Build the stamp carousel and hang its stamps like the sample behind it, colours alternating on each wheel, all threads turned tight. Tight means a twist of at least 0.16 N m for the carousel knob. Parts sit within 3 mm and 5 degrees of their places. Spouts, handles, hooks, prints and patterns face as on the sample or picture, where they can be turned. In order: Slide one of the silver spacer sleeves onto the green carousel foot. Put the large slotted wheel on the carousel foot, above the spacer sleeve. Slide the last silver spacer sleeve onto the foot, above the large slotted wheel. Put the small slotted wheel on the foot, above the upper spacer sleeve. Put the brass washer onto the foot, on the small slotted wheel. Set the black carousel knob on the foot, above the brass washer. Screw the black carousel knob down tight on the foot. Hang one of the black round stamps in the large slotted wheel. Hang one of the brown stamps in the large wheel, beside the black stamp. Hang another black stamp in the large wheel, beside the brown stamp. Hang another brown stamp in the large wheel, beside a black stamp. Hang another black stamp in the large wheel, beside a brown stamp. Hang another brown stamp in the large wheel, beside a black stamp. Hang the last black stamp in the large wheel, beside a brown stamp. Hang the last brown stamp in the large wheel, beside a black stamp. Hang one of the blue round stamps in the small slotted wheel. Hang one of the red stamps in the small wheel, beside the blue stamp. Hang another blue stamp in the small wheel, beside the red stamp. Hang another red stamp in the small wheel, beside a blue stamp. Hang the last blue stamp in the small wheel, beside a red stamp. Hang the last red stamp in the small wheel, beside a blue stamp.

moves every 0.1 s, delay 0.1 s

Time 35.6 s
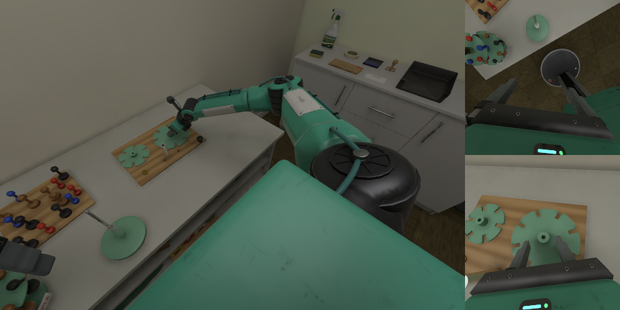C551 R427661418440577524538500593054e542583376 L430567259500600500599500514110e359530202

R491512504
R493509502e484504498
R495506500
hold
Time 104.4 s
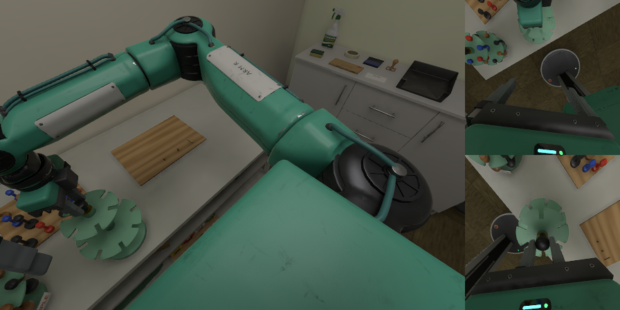C551 R410609299500600501472500596029e481542358 L430566260500600500599500514110e360529202

R502499499499556500500
R502499499499556501500
R502499499499556501500
R502499499499556500500e500494499
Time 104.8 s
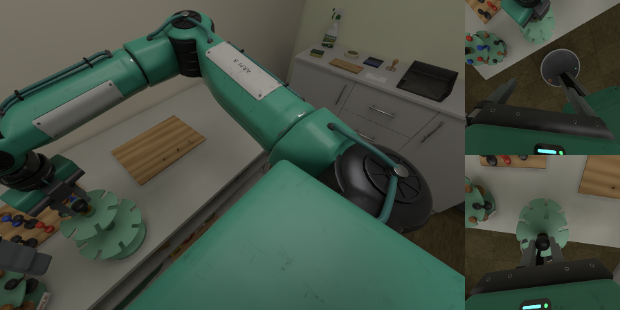C551 R410609299500600501550499587029e481539357 L430566259500600500599500514110e360529202

R502499499499556501500
R502499499499556501500
R502499499499556501500e500493498
R502499499499556501500
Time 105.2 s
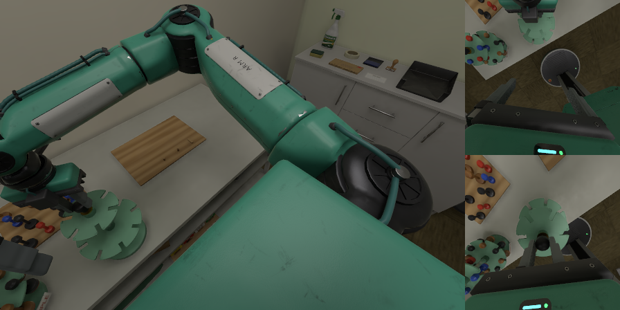C551 R410610299501600501597499524029e481537357 L430566259500600500599500514110e360529202

R502499499499556501500
R502499499500543501500e500494498
R501499499500522501500
hold
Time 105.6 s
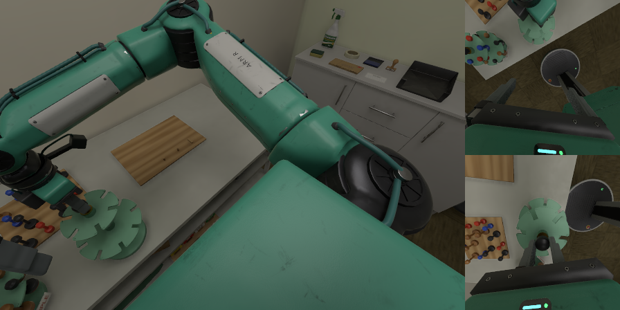C551 R410609299501600500587499451029e481533356 L430566259500600500599500514110e360529202

hold
hold
R501499499500500501510
hold
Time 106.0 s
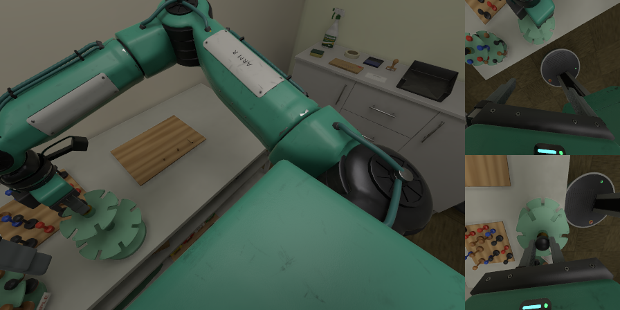C551 R410609299501600500584499446029e481532355 L430565259500600500599500514110e360529202

hold
hold
R502499500500488500500
R502499500500466500500
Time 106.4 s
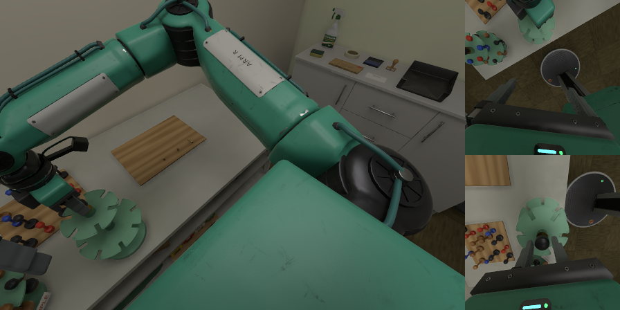C551 R410609299500600500585500447039e481533356 L430566260500600500599500514110e360529202

R501499500500449500500e500509503
R501499500500444500500
R502499500500444500500
R502499500500443501500e500509502
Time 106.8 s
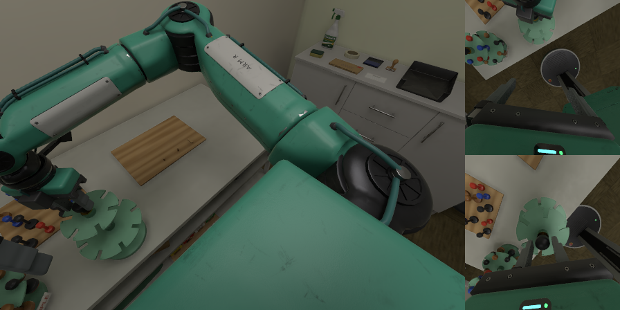C551 R410610299501600500599499515039e481536356 L430566260500600500599500514110e360529202

R501499501500443501500
R501499500501443500500
R502500500501444500500e499508501
R501499500501443500500
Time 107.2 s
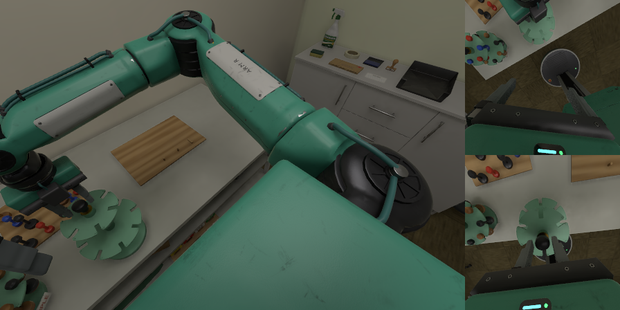C551 R410609299500600500556500583039e481540357 L430566260500600500599500514110e360529202

R501499500500443500500e500506501
R502500499500443500500
R502499500500444500500
R502499500501443500500e499505500
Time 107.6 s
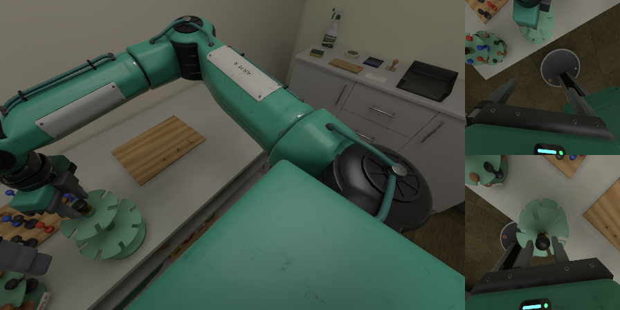C551 R410609299500600500477500597039e481542358 L430566260500600500599500514110e360529202

R501499500501443500500
R501499499500443500500
R501499499500444500500e500506501
R502500500500443500500
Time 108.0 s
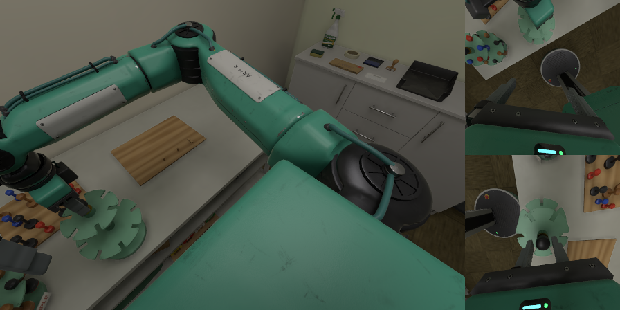C551 R410609299500600500413500550039e481544358 L430566260500600500599500514110e360529202

R502499500501443500500e499504500
R501499500500443500500
R501499500500443500500e501503501
R501500500500444500500
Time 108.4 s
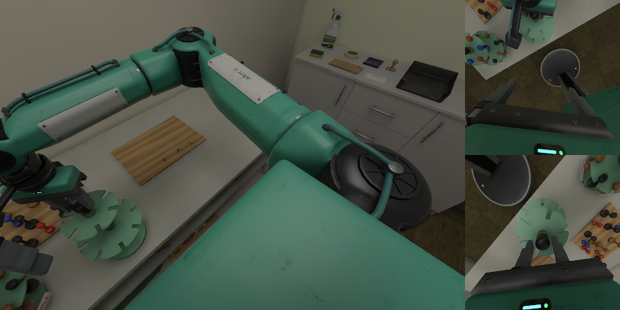C551 R410610299501600500404500471039e481546359 L430566260500600500599500514110e360529202

R501499500500456501500
R502499500500477501500
R502499500
hold
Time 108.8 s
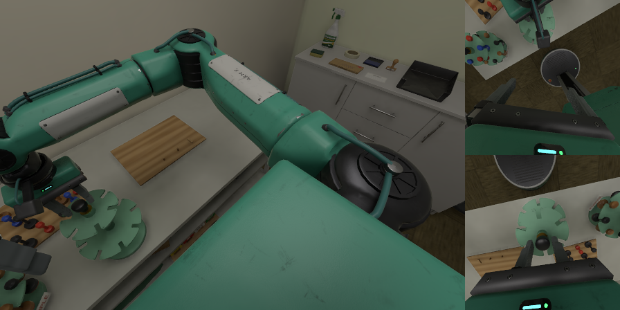C551 R410609299500600500431500428039e481547359 L430565260500600500599500514110e360529202

R501499499500500500487
hold
hold
hold
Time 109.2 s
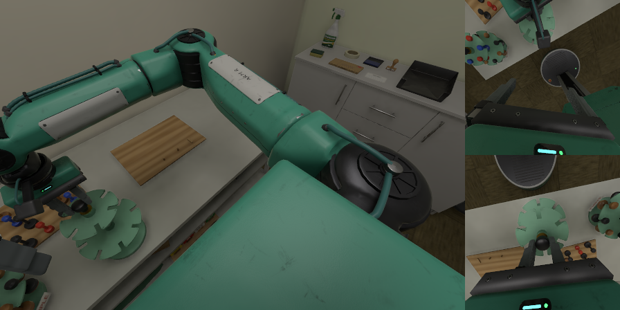C551 R410609299500600500431500428029e481547359 L430565260500600500599500514110e360529202

R501499500500513500500
R501499500500535500496e499497499
R501499500500551500500
R502500500500556500500e498495498
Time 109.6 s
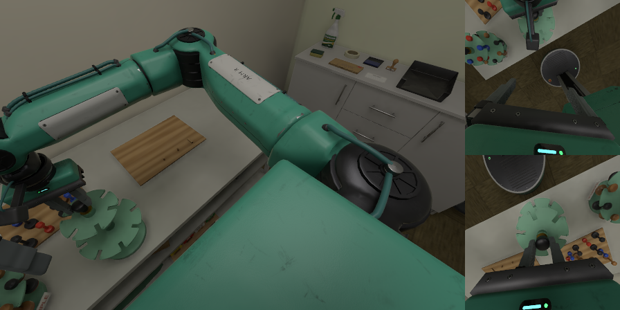C551 R410609299500600500412500453029e481547359 L430566260500600500599500514110e360529202

R502499500500556500500
R502499500500556500500
R502499500500557500500e500495499
R502499500499557500500
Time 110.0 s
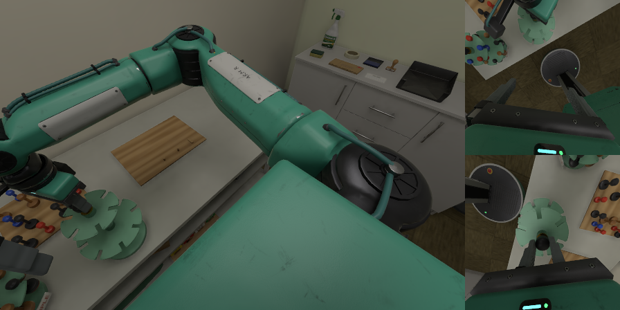C551 R410610299500600500405500532029e481546359 L430566260500600500599500514110e360529202

R502499500499557500500
R502499500500557500500e499497499
R502499500500557500500
R502499500499557500500e500494499
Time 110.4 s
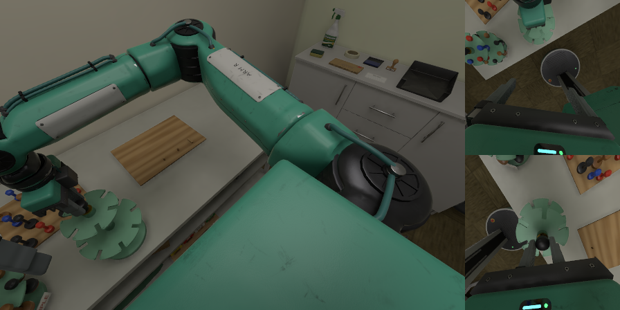C551 R410609299500600500459500591029e481543358 L430566260500600500599500514110e360529202

R502499500499557500500
R502499499499556500500
R502499499499556500500e500495499
R502499499499557500500
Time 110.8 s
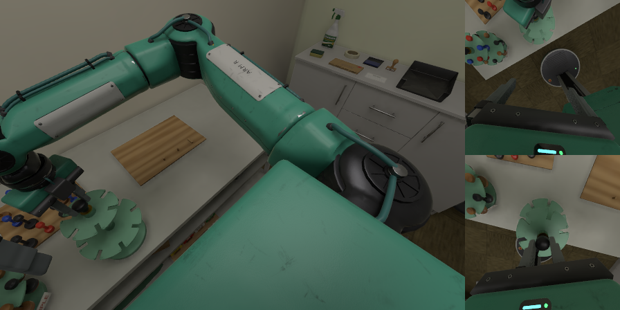C551 R410609299500600501539499592029e481541358 L430566259500600500599500514110e360529202

R502499499499557500500
R502499499499557501500e500495499
R502499499499557501500
R502499499499557501500e500492498
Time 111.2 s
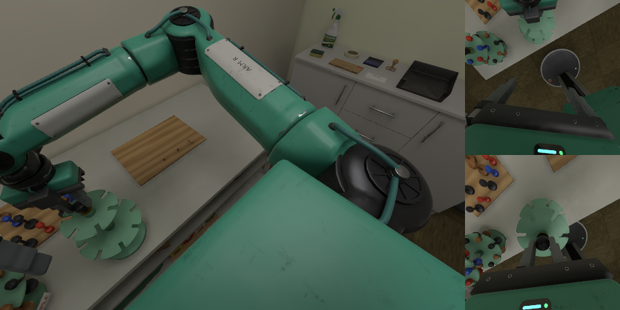C551 R410610299501600501594499534029e481538357 L430566259500600500599500514110e360529202

R502499499499557501500
R502499499499557501500
R501499499500544501500e500493498
R501499499500523501500
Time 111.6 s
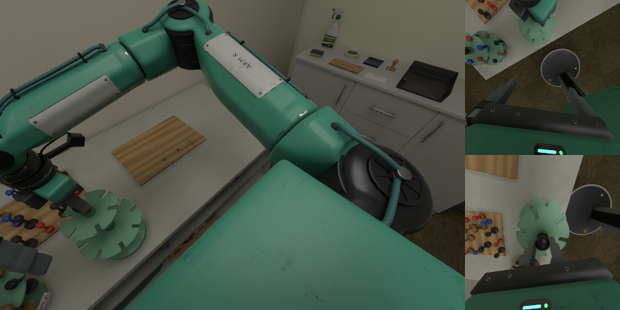C551 R410609299501600500590499456029e481535356 L430566259500600500599500514110e360529202

hold
hold
hold
R501499499500499501510
hold
